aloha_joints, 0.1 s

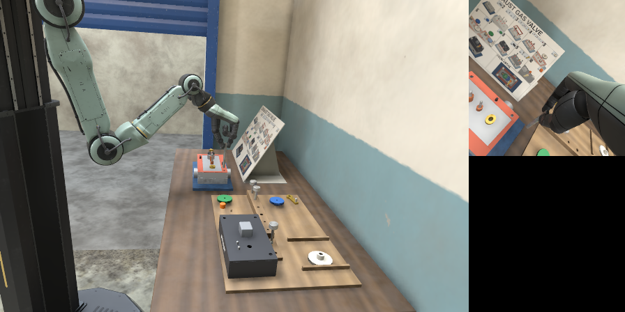R joints -41 7 124 -7 -90 7, 468 332 996, 7 4 -100, 85 52 8, 0, tips 19 45 149, 22 69 150, 8 54 76, -13 51 68. Torso joints 703. Base. Camera 748 -782 1343, -20 92 -32, 97 23 7
[-0.718, 0.123, 2.170, -0.113, -1.576, 0.127, 0.00, 0.019, 0.045, 0.149, 0.022, 0.069, 0.150, 0.008, 0.054, 0.076, -0.013, 0.051, 0.068, 0.703, 0.000, 0.000, 0.000]

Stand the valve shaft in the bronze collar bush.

[-0.861, 0.129, 2.166, -0.195, -1.592, 0.219, 0.00, 0.020, 0.054, 0.146, 0.022, 0.060, 0.147, 0.008, 0.054, 0.076, -0.013, 0.051, 0.068, 0.703, 0.000, 0.000, 0.000]
